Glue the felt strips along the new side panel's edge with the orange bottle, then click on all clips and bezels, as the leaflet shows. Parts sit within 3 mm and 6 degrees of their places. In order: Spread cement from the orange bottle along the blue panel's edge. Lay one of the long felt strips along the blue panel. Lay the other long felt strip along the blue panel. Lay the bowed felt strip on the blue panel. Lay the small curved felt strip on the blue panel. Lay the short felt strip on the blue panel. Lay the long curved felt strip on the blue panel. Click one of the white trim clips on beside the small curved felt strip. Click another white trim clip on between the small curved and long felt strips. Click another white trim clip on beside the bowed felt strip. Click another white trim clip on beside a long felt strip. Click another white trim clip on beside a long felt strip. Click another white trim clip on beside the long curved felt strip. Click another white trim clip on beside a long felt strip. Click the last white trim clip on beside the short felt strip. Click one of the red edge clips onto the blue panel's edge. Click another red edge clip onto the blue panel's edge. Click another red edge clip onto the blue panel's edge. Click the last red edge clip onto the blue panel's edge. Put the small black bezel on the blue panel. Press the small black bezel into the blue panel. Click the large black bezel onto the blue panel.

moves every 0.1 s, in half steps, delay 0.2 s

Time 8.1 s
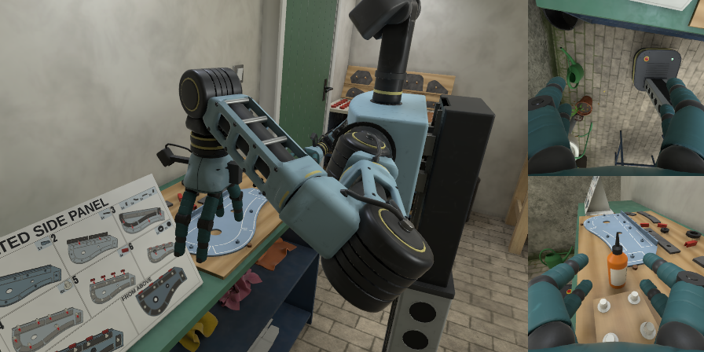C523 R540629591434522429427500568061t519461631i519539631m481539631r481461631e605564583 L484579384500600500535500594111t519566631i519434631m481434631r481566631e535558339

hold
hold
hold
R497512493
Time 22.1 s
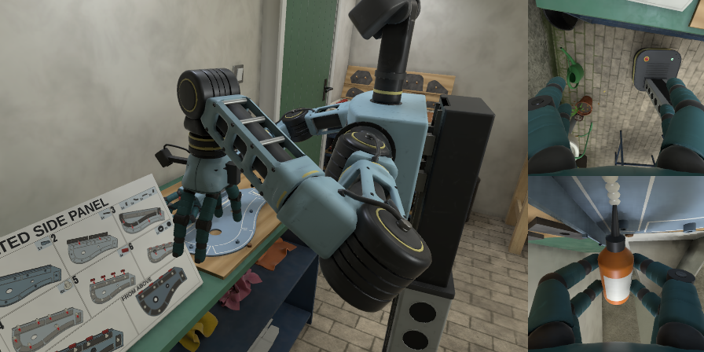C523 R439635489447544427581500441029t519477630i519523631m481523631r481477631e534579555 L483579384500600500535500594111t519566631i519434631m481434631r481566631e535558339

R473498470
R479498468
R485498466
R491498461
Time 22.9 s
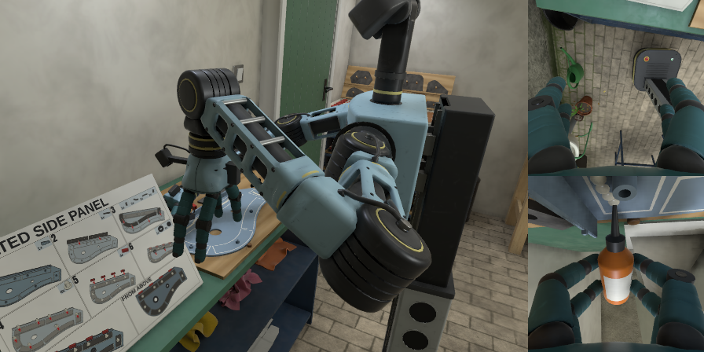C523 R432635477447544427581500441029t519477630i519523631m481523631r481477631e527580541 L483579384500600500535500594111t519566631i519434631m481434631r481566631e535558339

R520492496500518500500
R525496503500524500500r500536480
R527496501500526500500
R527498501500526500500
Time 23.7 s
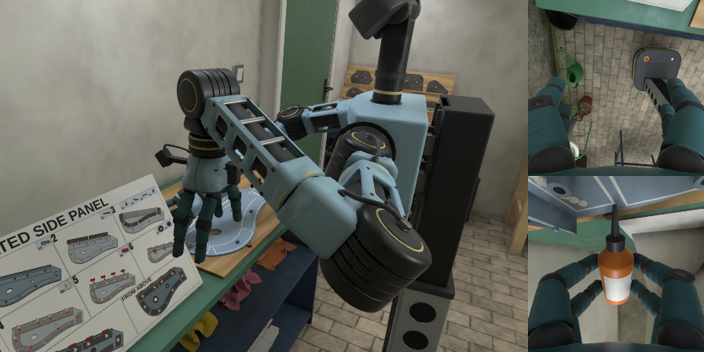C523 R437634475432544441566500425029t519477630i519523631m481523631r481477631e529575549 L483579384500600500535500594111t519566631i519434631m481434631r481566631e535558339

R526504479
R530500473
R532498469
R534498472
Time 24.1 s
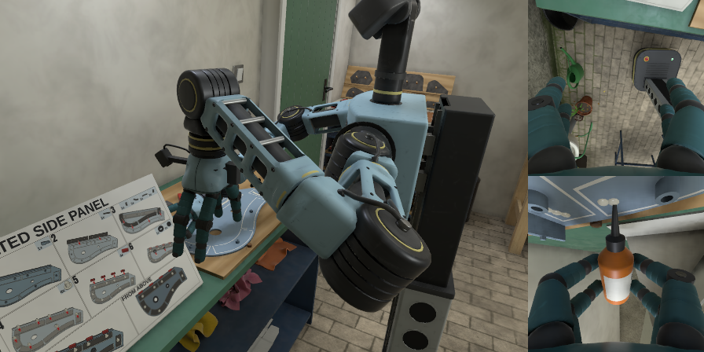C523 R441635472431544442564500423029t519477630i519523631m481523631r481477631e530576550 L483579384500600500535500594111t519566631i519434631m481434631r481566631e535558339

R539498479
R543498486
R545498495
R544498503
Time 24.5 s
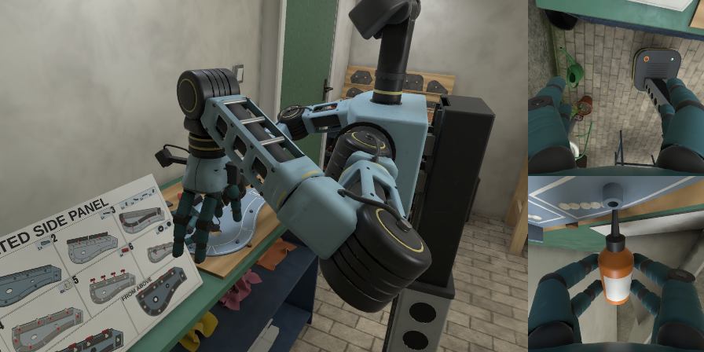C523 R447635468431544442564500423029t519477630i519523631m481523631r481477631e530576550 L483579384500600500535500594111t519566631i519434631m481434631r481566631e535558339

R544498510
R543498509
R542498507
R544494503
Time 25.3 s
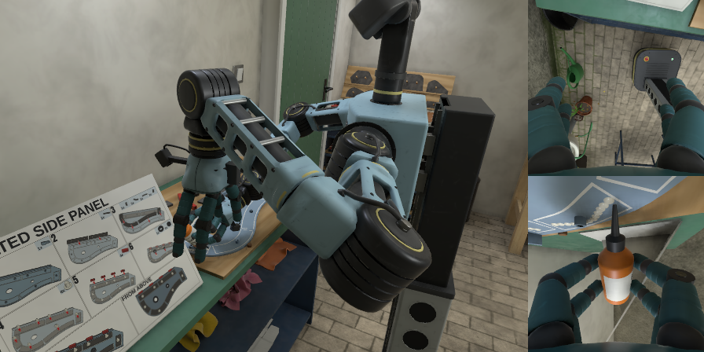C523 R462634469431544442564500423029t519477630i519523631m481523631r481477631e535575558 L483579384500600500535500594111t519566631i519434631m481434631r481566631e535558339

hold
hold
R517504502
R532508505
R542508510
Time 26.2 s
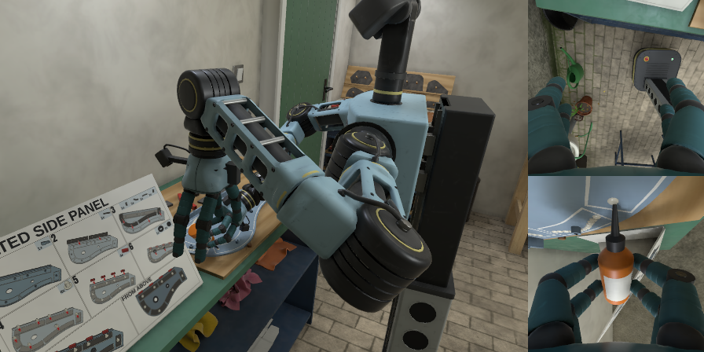C523 R469635470431544442564500423029t519477630i519523631m481523631r481477631e539576562 L483579384500600500535500594111t519566631i519434631m481434631r481566631e535558339

R529498533
R523500538
R520500540
R519500539
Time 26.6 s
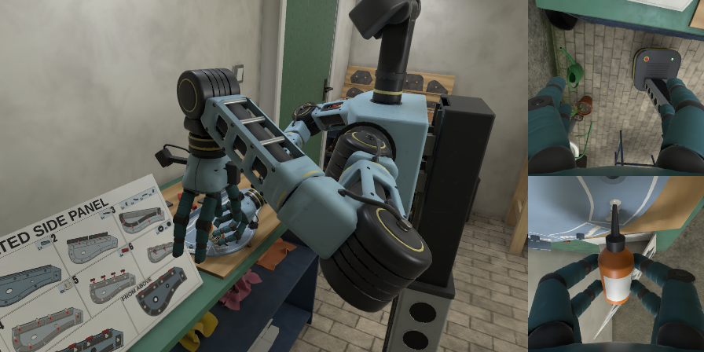C523 R475635474431544442564500423029t519477630i519523631m481523631r481477631e544576567 L483579384500600500535500594111t519566631i519434631m481434631r481566631e535558339

R522498536
R528498531
R532498530
R534498529
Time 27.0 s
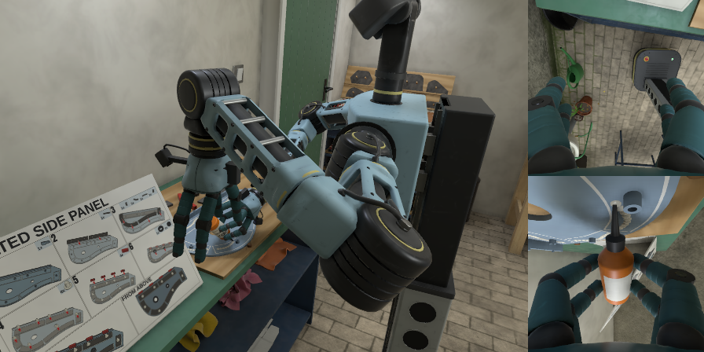C523 R478635481431544442564500423029t519477630i519523631m481523631r481477631e550576572 L483579384500600500535500594111t519566631i519434631m481434631r481566631e535558339

R532498533
R525500537
R519500539t500520493
R513500541
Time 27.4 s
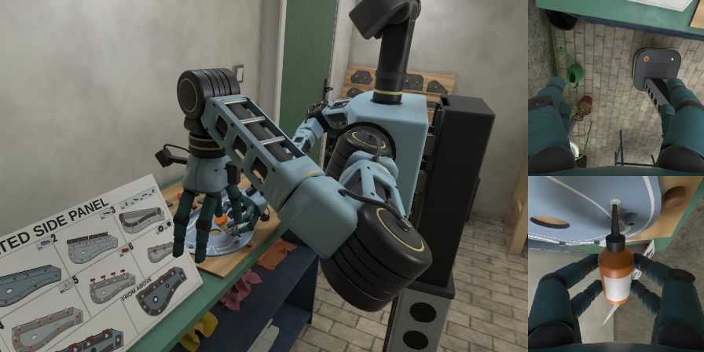C523 R483635486431544442564500423029t519477630i519523631m481523631r481477631e557576576 L483579384500600500535500594111t519566631i519434631m481434631r481566631e535558339

R511498542
R510492541500498500500
R509490539500496500500
R506496536500494500500
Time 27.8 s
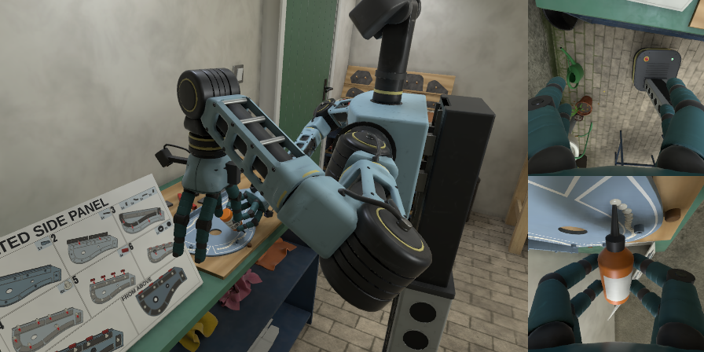C523 R486635493431544442564500423029t519477630i519523631m481523631r481477631e564575579 L483579384500600500535500594111t519566631i519434631m481434631r481566631e535558339

R505504537
R505506537
R504504540
R503500542
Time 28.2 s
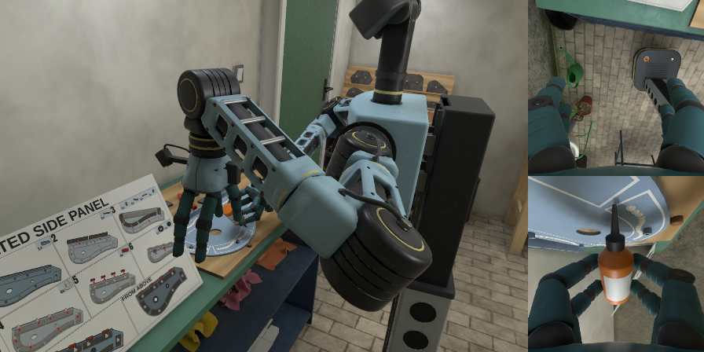C523 R487635500433544440566500425029t519477630i519523631m481523631r481477631e570574582 L483579384500600500535500594111t519566631i519434631m481434631r481566631e535558339

R503500542
R503500542
R503500542
R506498542
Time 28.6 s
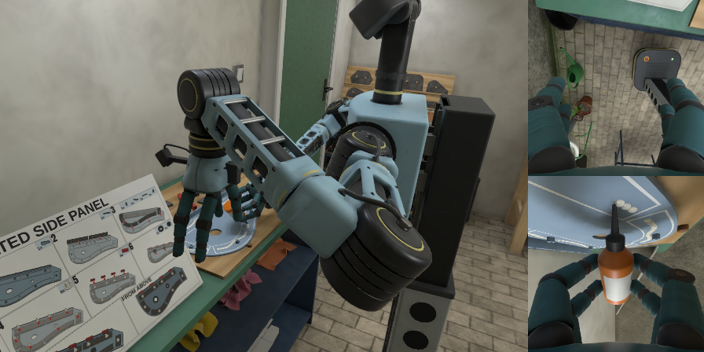C523 R487635507433544440567500425029t519477630i519523631m481523631r481477631e576574583 L483579384500600500535500594111t519566631i519434631m481434631r481566631e535558339

R506498542
R503498542
R498498542
R494498541
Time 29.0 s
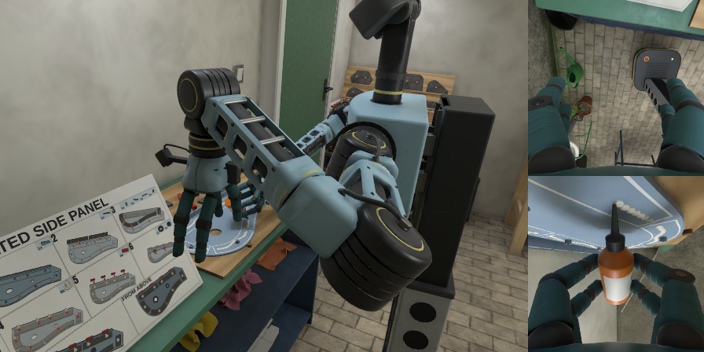C523 R487635514433544440566500425029t519477630i519523631m481523631r481477631e581575583 L483579384500600500535500594111t519566631i519434631m481434631r481566631e535558339

R491500543
R493500542
R498500542
R506498542
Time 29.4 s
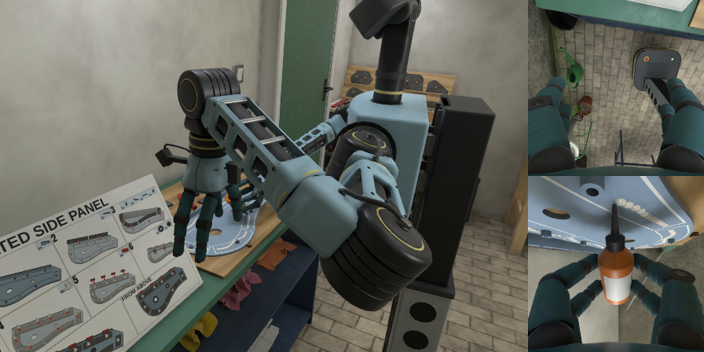C523 R486635522433544440567500425029t519477630i519523631m481523631r481477631e584575583 L483579384500600500535500594111t519566631i519434631m481434631r481566631e535558339

R513498541
R521498539
R525498537
R525500537
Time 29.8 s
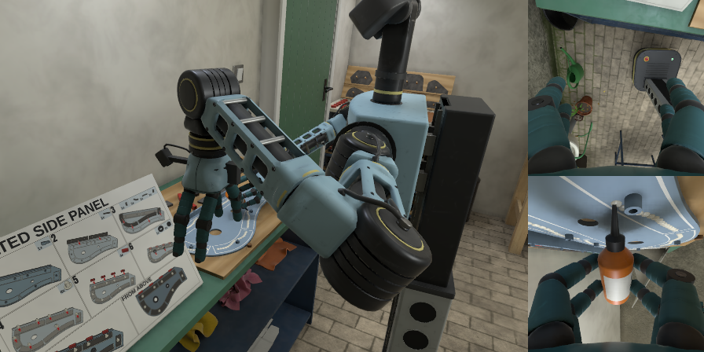C523 R486635529433544440566500425029t519477630i519523631m481523631r481477631e587575584 L483579384500600500535500594111t519566631i519434631m481434631r481566631e535558339

R522500536
R519500539
R516498539
R516498539
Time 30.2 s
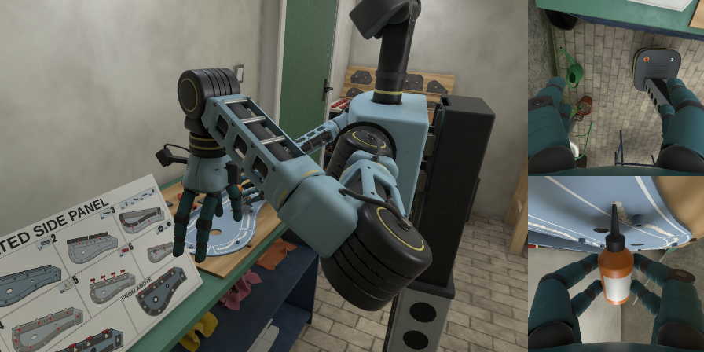C523 R490635536433544440566500425029t519477630i519523631m481523631r481477631e592573584 L483579384500600500535500594111t519566631i519434631m481434631r481566631e535558339

R515498537
R516500539
R516500539
R517498537
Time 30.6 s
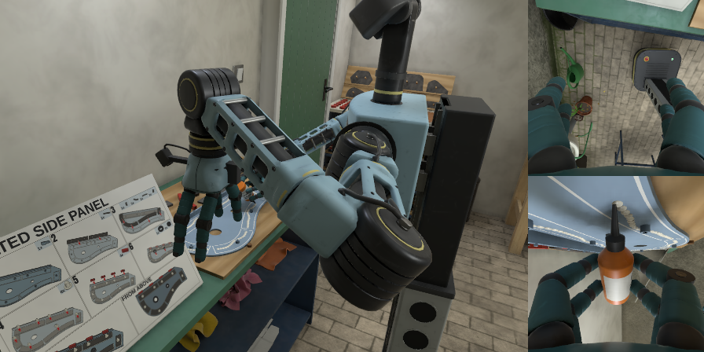C523 R493635543433544440566500425029t519477630i519523631m481523631r481477631e595572584 L483579384500600500535500594111t519566631i519434631m481434631r481566631e535558339

R516498536
R514492530
R512488521
hold
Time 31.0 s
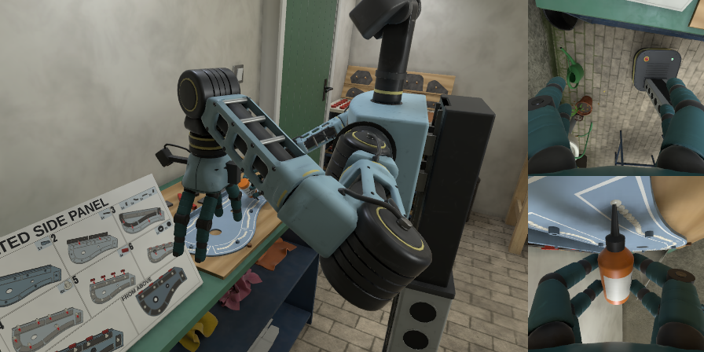C523 R495635550433544440566500425029t519477630i519523631m481523631r481477631e597570584 L483579384500600500535500594111t519566631i519434631m481434631r481566631e535558339

hold
hold
hold
R503486500
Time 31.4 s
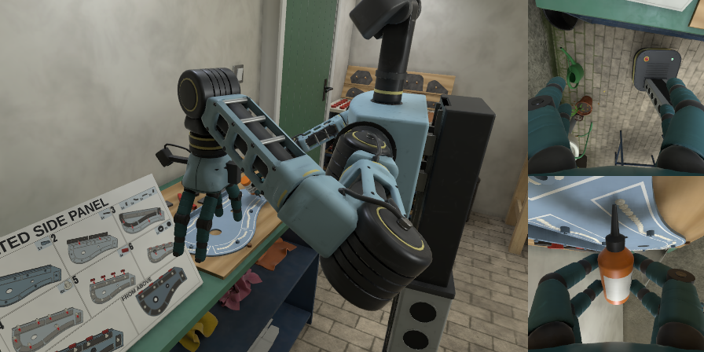C523 R497634552433544440566500425029t519477630i519523631m481523631r481477631e598569584 L483579384500600500535500594111t519566631i519434631m481434631r481566631e535558339

R504476502495502497500
R513470507478512482500
R524474511458524467500
R534480516438534452500
R539488520429538444500
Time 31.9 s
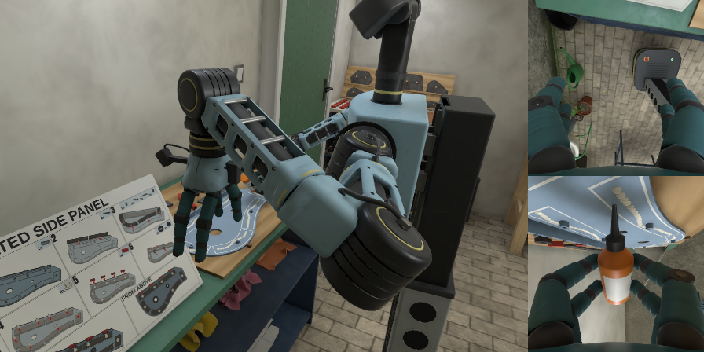C523 R497631553433544440565494424029t519477630i519523631m481523631r481477631e600567584 L483579384500600500535500594111t519566631i519434631m481434631r481566631e535558339

R543496522421540438500
R545498523417542433500
R543500522417542433500
R543500522420538433500
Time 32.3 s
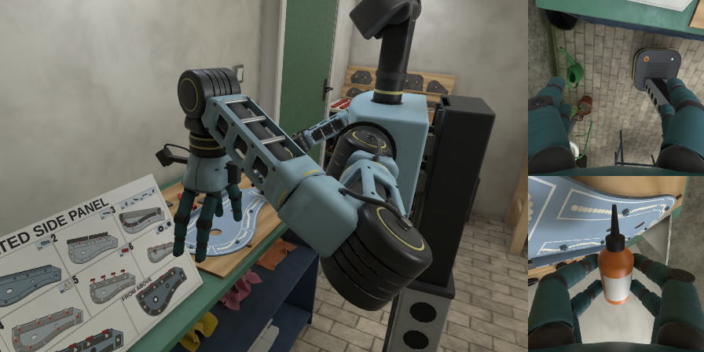C523 R504628556433541438537446424029t519477630i519523631m481523631r481477631e604563584 L483579384500600500535500594111t519566631i519434631m481434631r481566631e535558339

R543502522421536435500
R543504522421536435500
R542504520423536434500
R542504520423534434500
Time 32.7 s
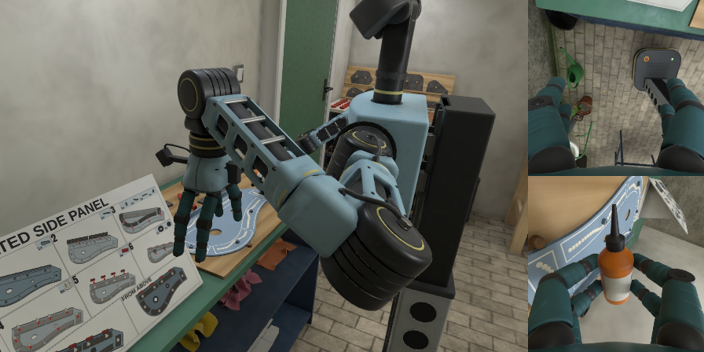C523 R511628560433537435491410458029t519477630i519523631m481523631r481477631e607561583 L483579384500600500535500594111t519566631i519434631m481434631r481566631e535558339

R542504520422532432500
R542506520422530432500
R542506520423530431500
R542508520423530431500
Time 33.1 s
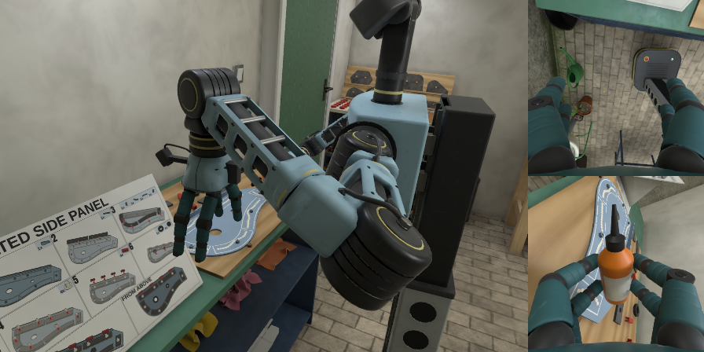C523 R518629564433533433450414508029t519477630i519523631m481523631r481477631e608559583 L483579384500600500535500594111t519566631i519434631m481434631r481566631e535558339

R543510522422530429500
R543514522422528429500
R537524517434522440500
R527534511451516455500
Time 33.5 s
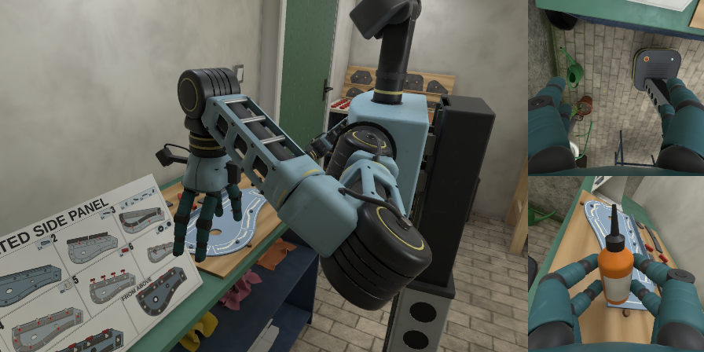C523 R526631568434529431427456552029t519477630i519523631m481523631r481477631e609559583 L483579384500600500535500594111t519566631i519434631m481434631r481566631e535558339

R515542506474510475500
R507542502488504489500
R503534497
R502520499i501464480m501463479r501537479
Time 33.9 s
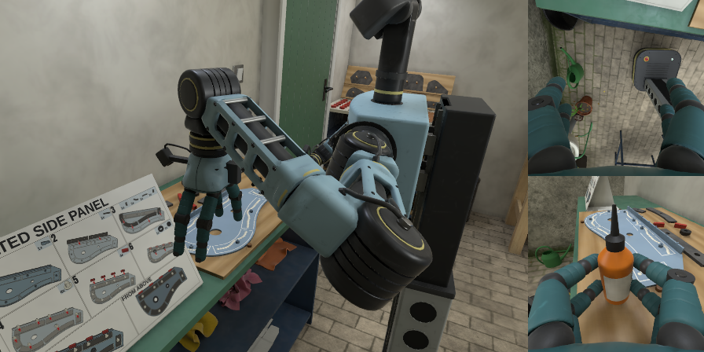C523 R531636571434525429427499568029t519477630i519523631m481523631r481477631e607563583 L483579384500600500535500594111t519566631i519434631m481434631r481566631e535558339

R502508499
R502502499
hold
hold
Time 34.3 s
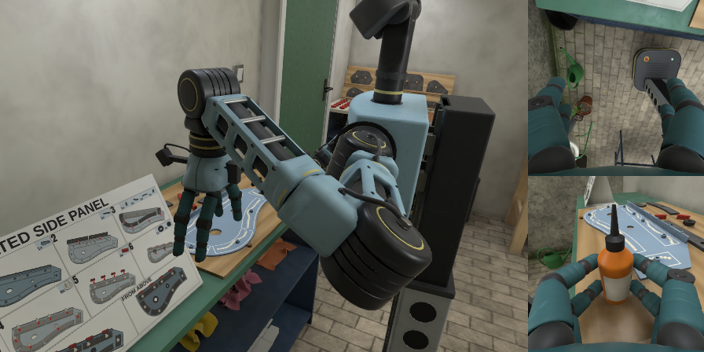C523 R531641571434525429427501568029t519477630i519522630m481523630r481477631e605566583 L483579384500600500535500594111t519566631i519434631m481434631r481566631e535558339

R502500499t500511497i501480492m501480492r501520492
R502502499t500499500i500499500m500500501r500500499
Rt500498500i500502500m500502500r500498500
R502500499t500496500i500504500m500504500r500496500
R502498499t500490500i500510500m500510500r500490500
Rt500490500i500512500m500511500r500489500
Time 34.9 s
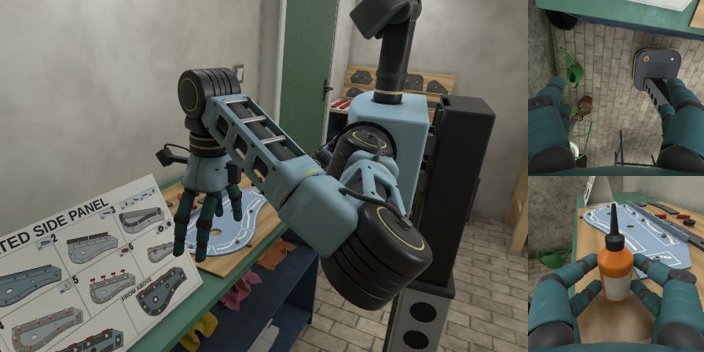C523 R531641571434525429427501568034t519474631i519525631m481526631r481475631e605566583 L483579384500600500535500594111t519566631i519434631m481434631r481566631e535558339

R505496503t500493500i500508500m500507500r500492500
R513492510t500498500r500497500
R525484524
R536476535
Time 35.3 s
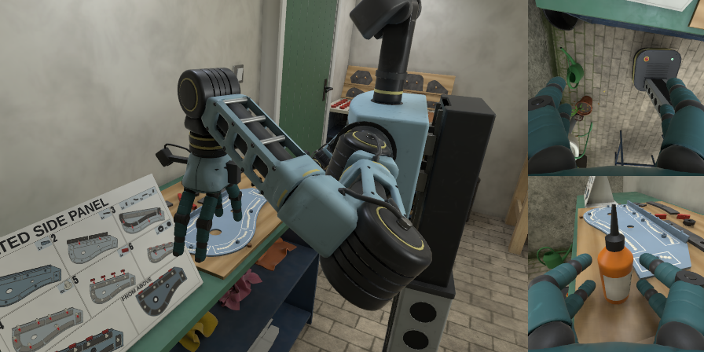C523 R531641571434525429427501568053t519465631i519535631m481535631r481465631e605566583 L483579384500600500535500594111t519566631i519434631m481434631r481566631e535558339

R547464545503498500500
R548456543508494504500
R541454526524478514500t500507500i500489499m500489499r500511499
R534458504540460524500t500503500i500496500m500497500r500503500
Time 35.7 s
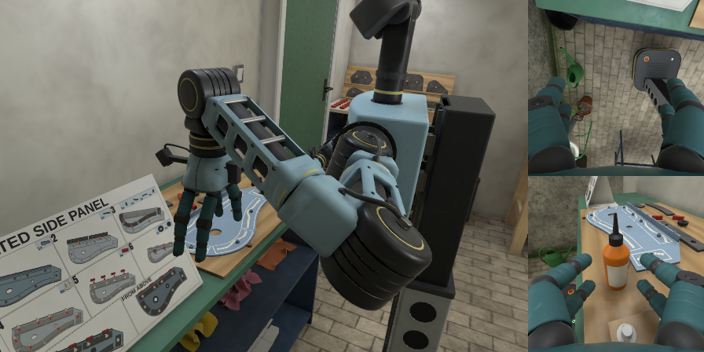C523 R537636577435526429427500568054t519465631i519535631m481535631r481465631e607563583 L483579384500600500535500594111t519566631i519434631m481434631r481566631e535558339

R527470489555444533500t500510499i500485498m500485498r500515498
R526482487564434538500t500499501i500502501m500502501r500498501
R525494493567430541500t500498501
R527500501566428544500m500506501
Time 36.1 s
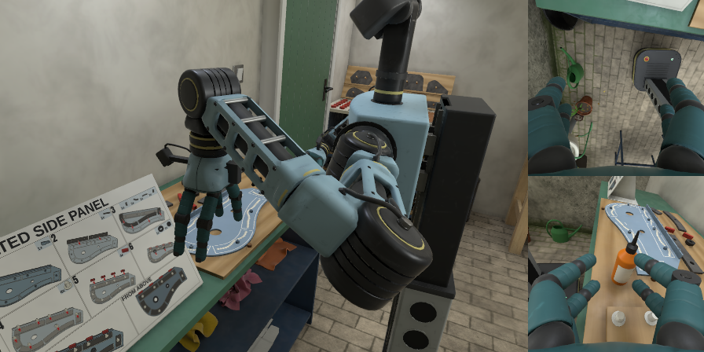C523 R544630578448536423415474545037t519472630i519526630m481526630r481474630e610557582 L483579384500600500535500594111t519566631i519434631m481434631r481566631e535558339

R526504510562426542500e510492497
R525506521561426541500
R522508531560426539500
R521510539559424537500
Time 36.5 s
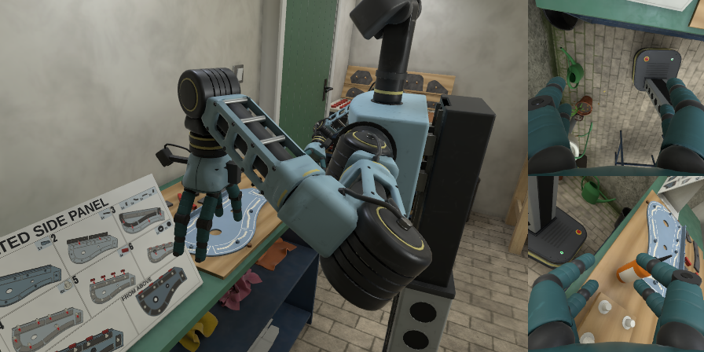C523 R549630579470557423418444490046t519468632i519531631m481531631r481469631e612554582 L483579384500600500535500594111t519566631i519434631m481434631r481566631e535558339

R518510547560420536500
R514508556559418535500
R510506564558418530500
R507506569555420527500
